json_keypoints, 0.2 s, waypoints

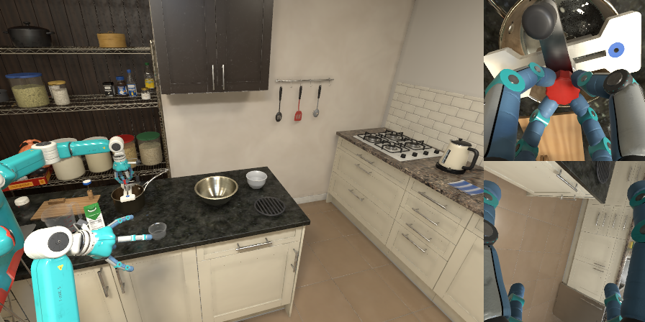R 462 -119 343, 69 38 -61, 70 -55 45, 126, tips 0 -73 123, 72 0 123, 0 72 123, -72 0 123. L 461 573 177, 2 0 -100, 43 -90 1, 21, tips 0 17 123, 19 0 122, 0 -17 122, -15 0 123. Base. Camera 509 -753 886, 40 80 -44, 90 -44 1
{"right": {"points": [378.8, -164.4, 416.2, 410.6, -78.6, 309.5, 513.2, -159.1, 375.5], "thumb": [0.0, -72.6, 123.2], "index": [72.4, 0.0, 123.3], "middle": [0.0, 72.4, 123.3], "ring": [-72.4, 0.0, 123.3]}, "left": {"points": [458.5, 573.3, 296.7, 469.2, 554.9, 176.9, 451.8, 591.7, 176.6], "thumb": [0.0, 17.1, 122.7], "index": [19.3, 0.0, 122.3], "middle": [0.0, -17.0, 122.1], "ring": [-14.9, 0.0, 122.7]}, "base": [0.0, 0.0, 0.000]}

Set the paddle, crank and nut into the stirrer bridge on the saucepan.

{"right": {"points": [378.9, -164.6, 415.9, 410.6, -78.4, 309.7, 513.2, -159.1, 375.2]}, "left": {"points": [457.9, 574.0, 287.4, 465.7, 562.2, 167.5, 454.5, 585.8, 167.3], "thumb": [1.0, -11.8, 101.8], "index": [-20.6, 2.0, 89.4], "middle": [4.0, 18.0, 93.1], "ring": [19.1, 3.0, 95.7]}, "base": [-1.0, 0.0, 0.000]}
